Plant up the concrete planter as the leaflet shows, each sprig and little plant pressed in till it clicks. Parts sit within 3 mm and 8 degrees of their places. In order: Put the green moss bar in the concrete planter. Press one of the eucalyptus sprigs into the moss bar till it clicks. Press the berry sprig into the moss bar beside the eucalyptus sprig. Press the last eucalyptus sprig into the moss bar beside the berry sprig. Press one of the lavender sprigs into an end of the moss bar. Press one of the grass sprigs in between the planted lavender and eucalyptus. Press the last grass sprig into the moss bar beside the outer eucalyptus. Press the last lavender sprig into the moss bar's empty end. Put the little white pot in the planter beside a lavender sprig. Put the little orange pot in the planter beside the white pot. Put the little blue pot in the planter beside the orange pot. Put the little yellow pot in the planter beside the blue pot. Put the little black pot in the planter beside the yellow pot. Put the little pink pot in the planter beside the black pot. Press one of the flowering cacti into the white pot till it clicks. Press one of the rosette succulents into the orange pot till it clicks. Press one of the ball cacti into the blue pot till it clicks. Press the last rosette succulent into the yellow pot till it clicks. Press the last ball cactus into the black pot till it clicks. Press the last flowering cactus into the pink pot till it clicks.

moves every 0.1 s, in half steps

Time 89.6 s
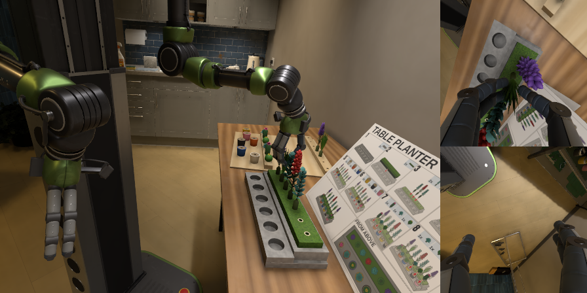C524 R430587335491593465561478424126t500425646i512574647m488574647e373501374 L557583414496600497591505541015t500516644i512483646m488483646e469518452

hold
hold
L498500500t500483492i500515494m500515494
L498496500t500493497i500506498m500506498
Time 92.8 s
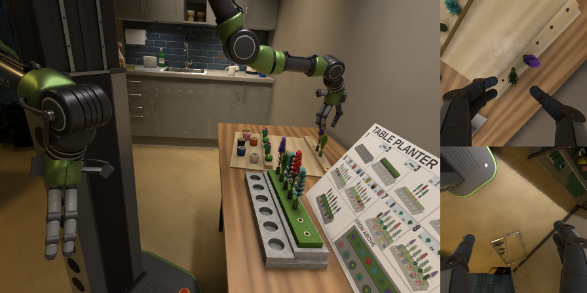C524 R430587335490593465561478424126t500425646i512574647m488574647e373500374 L616574484500600501587500549053t500536646i512466647m488466647e517506459

hold
hold
hold
hold
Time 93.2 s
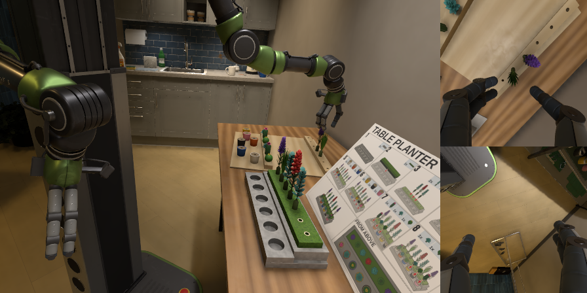C524 R430587335490593465561478424126t500425646i512574647m488574647e373500374 L616574484500600501587500549053t500536646i512466647m488466647e517506459

L496516498t500495500i500505500m500505500
L498536498500502500500
L498558498t500495500i500505500m500505500
L498568498t500495500i500505500m500505500
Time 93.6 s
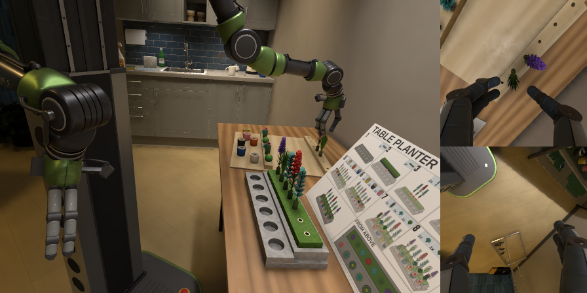C524 R430587335490593465561478424126t500425646i512574647m488574647e373500374 L616581484500600500587500549044t500531646i512470647m488470647e518505459

L498568498t500495500i500505500m500506500
L498556498t500495500i500505500
L496536498498500498500t500495500i500505500m500505500
Lt500495500i500505500m500505500
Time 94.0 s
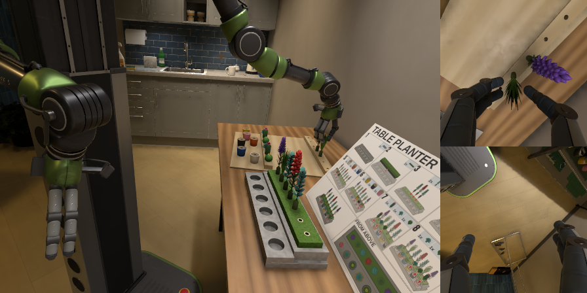C524 R430587335490593465561478424126t500425646i512574647m488574647e373500374 L616590483500600500587500549031t500525646i512476647m488476647e521503460

Lt500495500i500505500m500506500
Lt500495500i500505500m500506500
Lt500495500i500505500m500506500
L498498500t500495500i500505500m500506500
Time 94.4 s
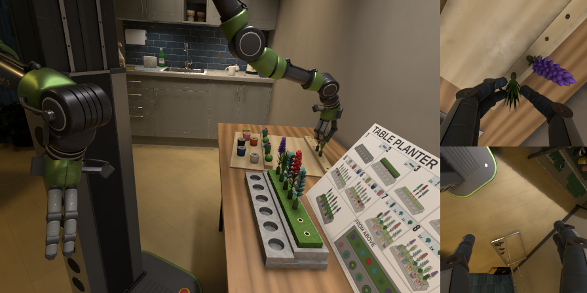C524 R430587335490593465561478424126t500425646i512574647m488574647e373500374 L616590483500600500587500549021t500520646i512481647m488482647e521503460

Lt500499500i500505500m500506500
Lt500495498i500503499m500504498
Lt500486494i500509496m500510496
L498496500t500477489i500515493m500515493
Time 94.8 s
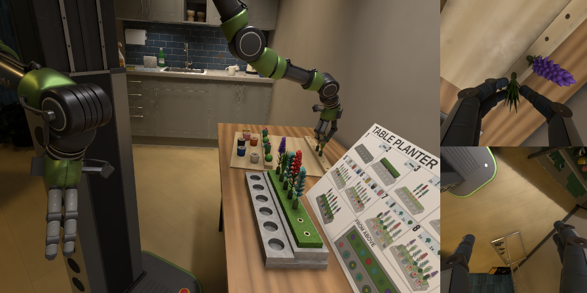C524 R430587335490593465561478424126t500425646i512574647m488574647e373500374 L616590484500600500587500549017t500518645i512483646m488485647e521503460

L498488500t500477489i500517493m500517493
L498478500m500518492
L498466500
L498456500
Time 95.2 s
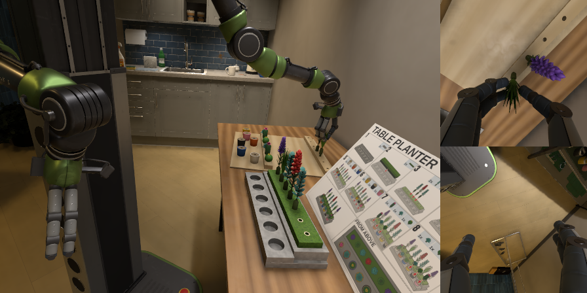C524 R430587335490593465561478424126t500425646i512574647m488574647e373500374 L616587484500600500587500549015t500517644i512484646m488485646e520504460

L498450500
L496452500
L496466498
L498480498
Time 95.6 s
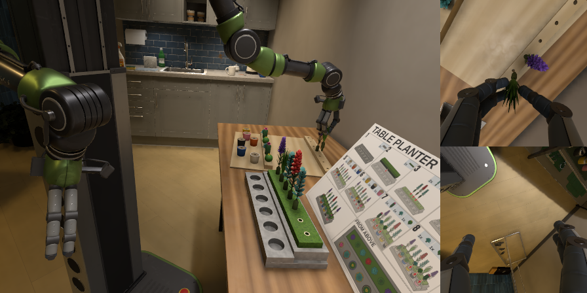C524 R430587335490593465561478424126t500425646i512574647m488574647e373500374 L616580484500600500587500549015t500517644i512484646m488485646e518505459

hold
hold
hold
L488490480
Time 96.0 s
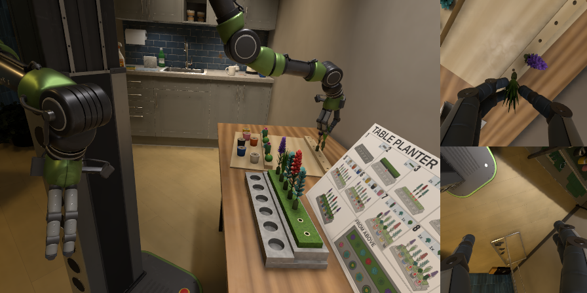C524 R430587335490593465561478424126t500425646i512574647m488574647e373500374 L616580484500600500587500549015t500517644i512484646m488485646e518505459

L476480458500498502500
L458470426500496502500
L448460404500496502500
L438454388500496502500
